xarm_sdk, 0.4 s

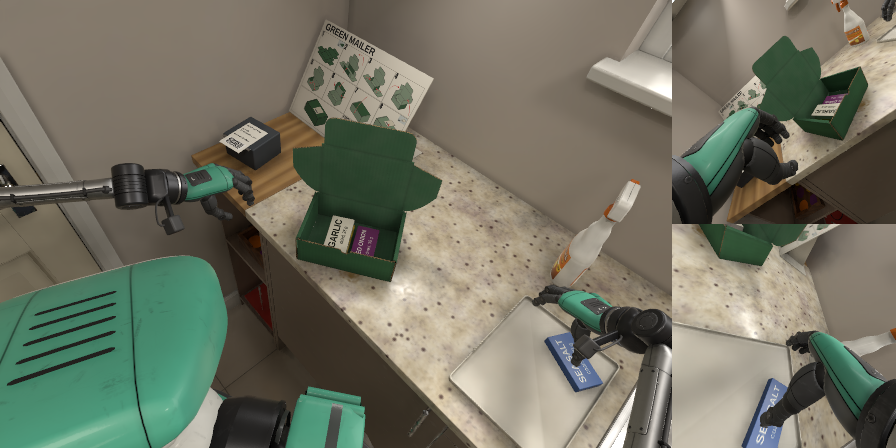R 392 -608 989, 4 -5 -100, 91 41 1, 96, tips 15 -17 121, 21 110 121, 4 111 123, -12 112 119, -28 106 101. L 492 61 1078, 29 -25 -93, -67 64 -38, 37, tips 15 -21 124, 21 -73 126, 3 -72 126, -13 -73 121, -27 -76 110. Base. Camera -49 -207 1708, 65 7 -76, 17 -98 5
right.set_servo_cartesian([391.6, -607.9, 989.4, 179.2, 3.3, 114.0])
right.set_gripper_position(850)
right.move_thumb(15.1, -17.1, 120.6)
right.move_index(20.8, 110.3, 121.1)
right.move_middle(4.3, 111.0, 122.5)
right.move_ring(-12.3, 111.6, 119.1)
right.move_little(-27.9, 106.5, 100.8)
left.set_servo_cartesian([491.6, 61.3, 1077.9, -157.7, 1.0, -133.0])
left.set_gripper_position(326)
left.move_thumb(15.3, -20.8, 124.2)
left.move_index(21.1, -73.0, 125.7)
left.move_middle(3.5, -72.3, 125.7)
left.move_ring(-12.6, -73.1, 121.1)
left.move_little(-27.5, -75.9, 109.6)
base.move(0.0, 0.0, 0.0)

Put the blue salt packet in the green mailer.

right.set_servo_cartesian([362.5, -654.3, 967.8, 179.5, 3.3, 113.9])
right.move_thumb(15.3, -17.4, 120.5)
right.move_index(20.8, 109.4, 121.2)
right.move_middle(4.3, 110.6, 123.0)
right.move_ring(-12.2, 111.1, 119.7)
right.move_little(-28.5, 109.0, 98.8)
left.set_servo_cartesian([491.5, 61.4, 1078.1, -157.7, 1.0, -133.0])
left.move_thumb(15.0, -20.1, 124.7)
left.move_index(21.1, -73.0, 125.8)
left.move_middle(3.5, -72.5, 125.7)
left.move_ring(-12.6, -73.2, 121.1)
left.move_little(-27.6, -76.0, 109.6)
